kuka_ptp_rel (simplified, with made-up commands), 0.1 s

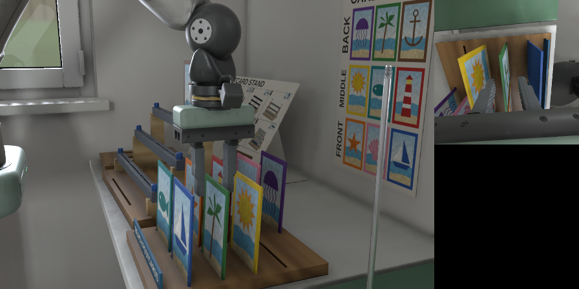R joints 43 36 -5 90 3 53 42, 436 -407 149, 0 0 -100, -100 0 0, 35. Torso joints 461. Base. Camera 226 -974 348, 35 91 -22, 93 -35 0

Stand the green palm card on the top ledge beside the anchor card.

GRIP(0.0)
